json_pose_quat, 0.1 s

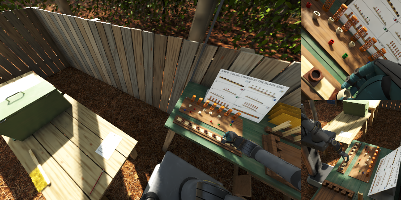R 446 -110 55, 3 1 -100, 100 -1 3, 11, tips 12 28 104, 21 51 105, 4 52 105. Base. Camera 5 198 726, 54 33 -77, 52 -86 0
{"arm": {"position": [0.446, -0.110, 0.055], "rotation": [0.006, 0.709, 0.705, 0.013], "gripper": 0.011, "thumb": [0.012, 0.028, 0.104], "index": [0.021, 0.051, 0.105], "middle": [0.004, 0.052, 0.105]}, "base": [0.000, 0.000, 0.000]}

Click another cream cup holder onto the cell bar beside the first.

{"arm": {"position": [0.446, -0.110, 0.051], "rotation": [0.008, 0.709, 0.705, 0.010], "gripper": 0.000, "thumb": [0.015, 0.049, 0.095], "index": [0.018, 0.040, 0.101], "middle": [0.004, 0.042, 0.100]}}
